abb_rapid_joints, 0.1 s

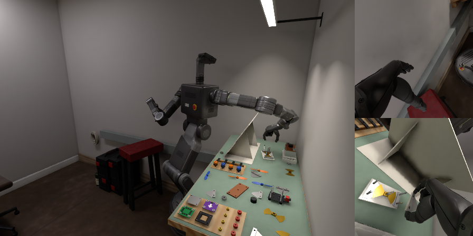R joints 73 91 -93 93 129 -79 -129, 286 -454 961, 21 10 -97, -45 90 0, 37, tips 15 10 124, 15 81 125, 6 44 67, -10 41 59, -21 41 53. L joints -47 -3 102 115 89 -103 -69, -100 491 954, 0 0 -100, -100 0 0, 96, tips 15 12 123, 21 -106 124, 4 -106 125, -13 -107 122, -28 -104 102. Torso joints 381. Base. Camera -978 -1172 1463, 52 81 -25, 84 -54 0
T_ROB_R: MoveAbsJ [73.2,91.2,-92.9,93.4,128.5,-79.1,-129.5], vmax, fine, tool0;
T_ROB_R: g_MoveTo 37.3;
T_ROB_R: Set_thumb [15.2,10.3,124.2];
T_ROB_R: Set_index [15.2,81.3,125.0];
T_ROB_R: Set_middle [6.2,43.9,66.6];
T_ROB_R: Set_ring [-10.2,40.9,59.3];
T_ROB_R: Set_little [-21.3,40.6,53.3];
T_ROB_L: MoveAbsJ [-47.2,-3.0,101.5,115.0,89.4,-102.7,-68.5], vmax, fine, tool0;
T_ROB_L: g_MoveTo 96.0;
T_ROB_L: Set_thumb [15.1,12.0,123.1];
T_ROB_L: Set_index [21.1,-105.7,124.2];
T_ROB_L: Set_middle [4.0,-106.2,125.3];
T_ROB_L: Set_ring [-12.5,-106.9,121.5];
T_ROB_L: Set_little [-28.1,-104.4,102.2];
Set_torso [381.2];
Set_base [0.0,0.0,0.0];

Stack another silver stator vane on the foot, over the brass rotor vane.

T_ROB_R: MoveAbsJ [75.5,97.6,-96.8,93.1,126.2,-86.5,-140.9], vmax, fine, tool0;
T_ROB_R: g_MoveTo 22.7;
T_ROB_R: Set_thumb [15.2,15.8,123.9];
T_ROB_R: Set_index [16.0,76.4,125.5];
T_ROB_R: Set_middle [6.2,43.9,66.5];
T_ROB_R: Set_ring [-10.4,41.1,59.2];
T_ROB_R: Set_little [-20.7,40.6,53.1];
T_ROB_L: MoveAbsJ [-47.2,-3.0,101.5,115.1,89.4,-102.7,-68.5], vmax, fine, tool0;
